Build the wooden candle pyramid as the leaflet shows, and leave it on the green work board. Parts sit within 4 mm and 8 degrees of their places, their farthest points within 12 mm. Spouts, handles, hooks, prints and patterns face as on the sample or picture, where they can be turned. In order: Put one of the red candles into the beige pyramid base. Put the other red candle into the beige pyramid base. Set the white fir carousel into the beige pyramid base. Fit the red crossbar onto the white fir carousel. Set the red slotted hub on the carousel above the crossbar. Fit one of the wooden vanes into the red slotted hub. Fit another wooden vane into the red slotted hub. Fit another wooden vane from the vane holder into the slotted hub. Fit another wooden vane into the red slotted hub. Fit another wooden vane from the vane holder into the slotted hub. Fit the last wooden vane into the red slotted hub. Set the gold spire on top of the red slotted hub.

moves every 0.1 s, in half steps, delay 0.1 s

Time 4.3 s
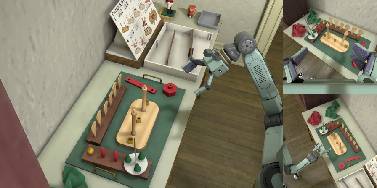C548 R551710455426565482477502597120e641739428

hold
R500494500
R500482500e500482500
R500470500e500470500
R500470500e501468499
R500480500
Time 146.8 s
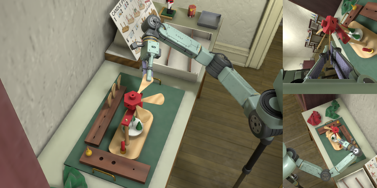C548 R511718467495540408466586539002e592733501

R496506493
R493504496505494496500
R491504496507490494500
R498512492502504499500
R507518490497518505500
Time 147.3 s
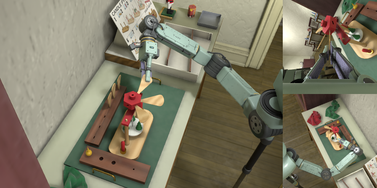C548 R509719466498541409466585539002e591733500

R500512494504504499500
R487502499512484490500
R493506496507494494500
R507514490499514502500
R503510495504506499500
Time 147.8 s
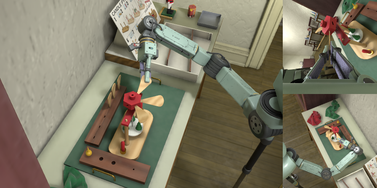C548 R509719465497540409465585539002e590733500

R488502501512486490500
R493506496507496494500
R508514491499514502500
R503510495502504499500
R488502501510486491500
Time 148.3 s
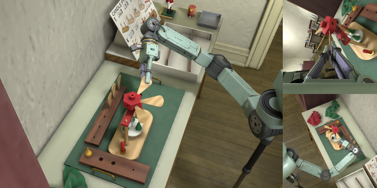C548 R510720465492539408466585539002e594736501

R493506498507496494500
R508514491499514502500
R501510496504504499500
R488502501512486490500
R493506496507496494500
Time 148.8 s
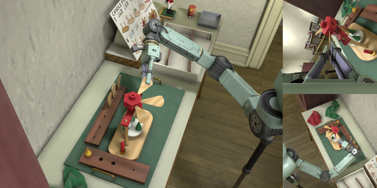C548 R510720465492539408466586539002e593736501

R508514491499514502500
R501510496504504499500
R488502501512486490500
R495506497507496494500
R508514491499514502500
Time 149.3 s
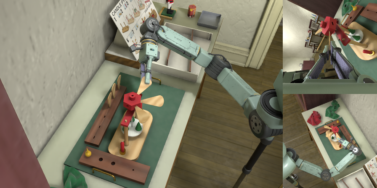C548 R509719465497540409465585539002e590733500

R501510496504504499500
R488502501512486490500
R495506497507496494500
R508514491499514502500
R501510496504504499500
